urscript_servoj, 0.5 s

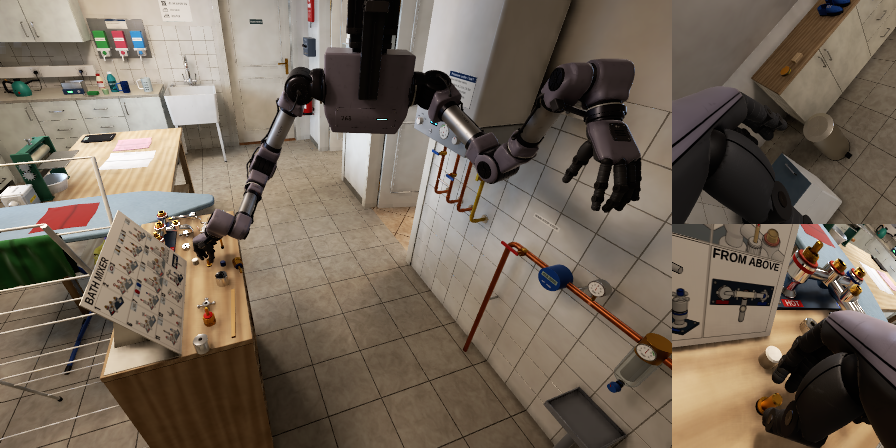R joints -8 28 83 -4 -94 119, 285 -569 39, -1 0 -100, -50 -87 0, 24, tips 15 27 124, 22 67 125, 5 67 125, -11 40 66, -27 38 59. L joints 57 26 95 27 -115 3, 592 425 530, 0 0 -100, -100 0 0, 96, tips 15 12 123, 26 -105 124, 5 -106 125, -16 -106 122, -40 -102 103. Torso joints 765. Base. Camera 1186 -86 831, -83 0 -57, -2 100 3
servoj([-0.1363, 0.4925, 1.4437, -0.0656, -1.6392, 2.0784]) # right
rq_move(191) # right
set_thumb([0.015, 0.027, 0.124]) # right
set_index([0.022, 0.067, 0.125]) # right
set_middle([0.005, 0.067, 0.125]) # right
set_ring([-0.011, 0.040, 0.066]) # right
set_little([-0.027, 0.038, 0.059]) # right
servoj([0.9940, 0.4613, 1.6608, 0.4774, -1.9991, 0.0438]) # left
rq_move(0) # left
set_thumb([0.015, 0.012, 0.123]) # left
set_index([0.026, -0.105, 0.124]) # left
set_middle([0.005, -0.106, 0.125]) # left
set_ring([-0.016, -0.106, 0.122]) # left
set_little([-0.040, -0.102, 0.103]) # left
set_torso([0.765])
set_base([0.000, 0.000, 0.0000])

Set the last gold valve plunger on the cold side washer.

servoj([-0.1289, 0.4807, 1.4130, -0.0786, -1.6127, 2.0794]) # right
rq_move(206) # right
set_thumb([0.015, 0.031, 0.124]) # right
set_index([0.022, 0.063, 0.125]) # right
set_middle([0.005, 0.062, 0.125]) # right
set_ring([-0.011, 0.040, 0.065]) # right
set_base([0.000, 0.000, -0.0001])
